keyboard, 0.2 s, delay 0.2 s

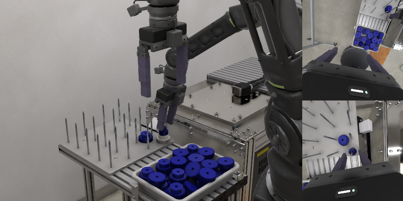R 34 630 1298, -17 98 14, 62 0 78, 46. L 23 346 925, 0 100 0, 72 0 70, 110. Camera 714, -1 39 92, 100 2 0

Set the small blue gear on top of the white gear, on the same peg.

R> d20 r31 s16
